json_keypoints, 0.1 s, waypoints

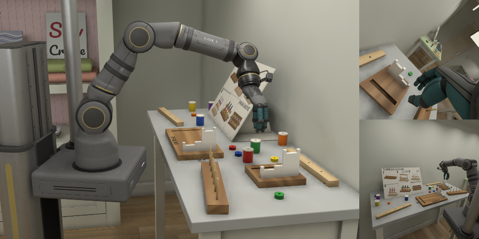R 538 -6 146, 0 0 -100, 28 -96 0, 23, tips 13 22 105, 20 57 105, 5 57 106. Base. Camera 455 -1139 465, -12 96 -26, 99 12 0
{"arm": {"points": [537.7, -5.7, 266.3, 532.0, 14.6, 146.2, 543.9, -26.5, 146.3], "thumb": [13.1, 21.8, 104.9], "index": [20.1, 56.9, 105.2], "middle": [5.0, 57.4, 105.6]}, "base": [0.0, 0.0, 0.000]}

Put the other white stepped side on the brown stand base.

{"arm": {"points": [595.6, -52.6, 250.3, 593.4, -33.5, 129.9, 604.7, -75.0, 130.8], "thumb": [13.3, 22.3, 105.0], "index": [20.1, 56.1, 105.2], "middle": [4.9, 57.4, 105.6]}, "base": [1.2, -0.2, 0.000]}
